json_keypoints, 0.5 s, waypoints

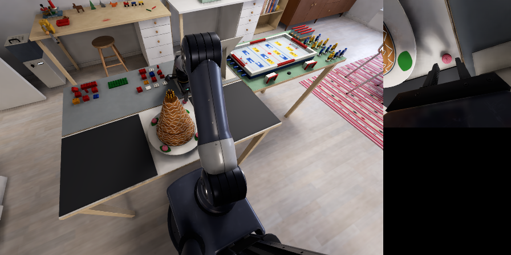R 605 -91 49, -1 1 -100, 100 -4 -1, 42. Base. Camera 6 125 694, 50 -22 -84, -40 -92 0
{"arm": {"points": [606.1, -91.8, 169.3, 574.0, -89.8, 49.7, 635.9, -92.4, 49.0]}, "base": [0.0, 0.0, 0.000]}

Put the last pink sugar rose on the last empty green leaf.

{"arm": {"points": [604.9, -93.5, 142.6, 572.8, -91.5, 22.9, 634.7, -94.2, 22.3]}}
